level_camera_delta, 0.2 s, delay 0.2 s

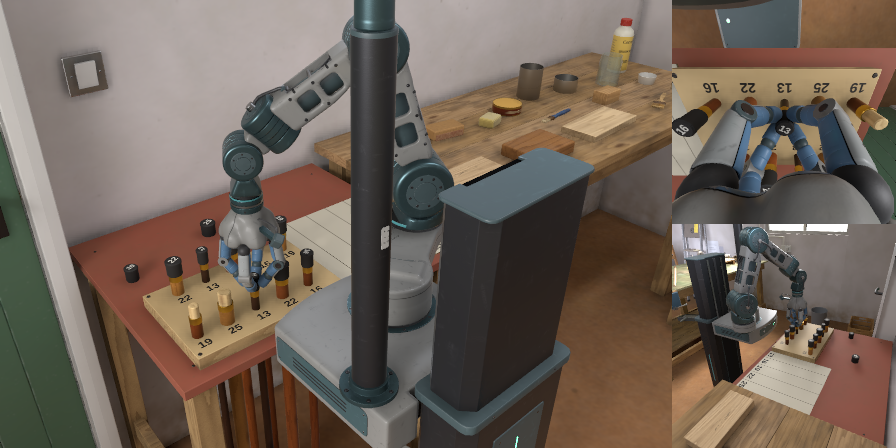R -169 727 1013, -1 100 1, -99 -1 12, 16, tips 0 -16 157, 18 0 156, 0 18 158, -17 0 157. Base. Camera 827, -1 51 86, 100 2 0

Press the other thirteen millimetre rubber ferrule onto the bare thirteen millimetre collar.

R498488501500500500518t500488500i512500501m500511500r487500500 B500500500
